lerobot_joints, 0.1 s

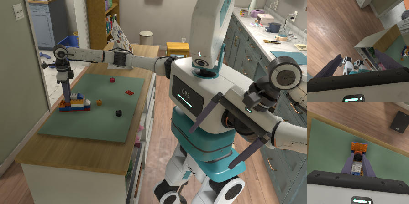R joints 79 59 -61 60 -104 103 18, 513 -531 76, 0 1 -100, -35 -94 -1, 30. L joints 45 110 14 128 -40 95 -105, 250 285 321, 35 -25 -90, 40 -83 39, 128. Torso joints 351. Base. Camera 637 644 770, -40 -74 -53, -89 45 4
{"right_j1.pos": 78.8, "right_j2.pos": 59.4, "right_j3.pos": -61.4, "right_j4.pos": 59.7, "right_j5.pos": -104.4, "right_j6.pos": 103.2, "right_j7.pos": 17.6, "right_grip.pos": 23, "left_j1.pos": 44.5, "left_j2.pos": 110.1, "left_j3.pos": 13.8, "left_j4.pos": 128.3, "left_j5.pos": -39.5, "left_j6.pos": 95.4, "left_j7.pos": -104.9, "left_grip.pos": 100, "t1.pos": 350.9, "forward.pos": 0.0, "left.pos": 0.0, "turn_left.pos": 0.0}

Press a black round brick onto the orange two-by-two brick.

{"right_j1.pos": 78.8, "right_j2.pos": 59.3, "right_j3.pos": -61.4, "right_j4.pos": 59.4, "right_j5.pos": -104.3, "right_j6.pos": 103.3, "right_j7.pos": 17.4, "right_grip.pos": 32, "left_j1.pos": 44.5, "left_j2.pos": 110.2, "left_j3.pos": 13.8, "left_j4.pos": 128.2, "left_j5.pos": -39.5, "left_j6.pos": 95.4, "left_j7.pos": -104.9, "left_grip.pos": 100, "t1.pos": 350.9, "forward.pos": 0.0, "left.pos": 0.0, "turn_left.pos": 0.0}
